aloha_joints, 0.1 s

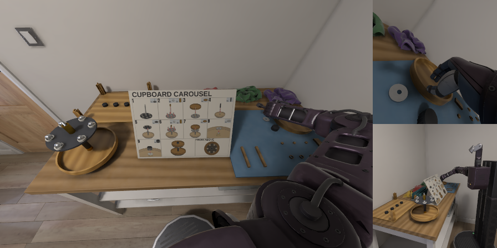R joints 76 89 -105 77 27 -67 111, 330 -716 59, -1 -42 -91, -1 -91 42, 17, tips 12 25 104, 18 54 105, 3 54 105, -11 55 102, -23 56 92. Torso joints 647. Base. Head -26 47. Camera 121 -39 528, 61 -30 -73, -45 -90 0
[1.328, 1.546, -1.837, 1.343, 0.474, -1.172, 1.939, 0.21, 0.012, 0.025, 0.104, 0.018, 0.054, 0.105, 0.003, 0.054, 0.105, -0.011, 0.055, 0.102, -0.023, 0.056, 0.092, 0.647, 0.000, 0.000, 0.000, -0.461, 0.821]

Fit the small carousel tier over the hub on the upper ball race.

[1.288, 1.515, -1.859, 1.309, 0.478, -1.139, 1.993, 0.21, 0.013, 0.024, 0.104, 0.018, 0.054, 0.105, 0.003, 0.054, 0.105, -0.011, 0.056, 0.102, -0.023, 0.056, 0.092, 0.647, 0.000, 0.000, 0.000, -0.461, 0.821]
